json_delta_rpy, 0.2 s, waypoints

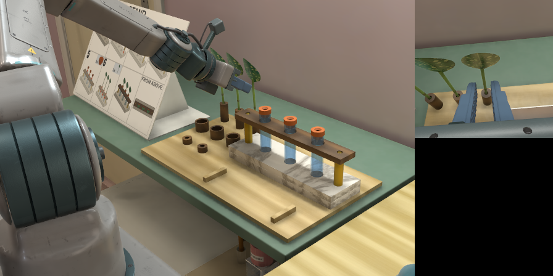R 655 324 149, 81 -2 -58, -3 -100 0, 18. Camera -136 -553 624, 55 70 -45, 77 -64 -7

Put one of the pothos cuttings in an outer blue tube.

{"arm": {"position": {"x": 3.7, "y": -0.7, "z": -1.5}, "rotation": {"roll": -0.3, "pitch": -0.1, "yaw": -0.3}}}
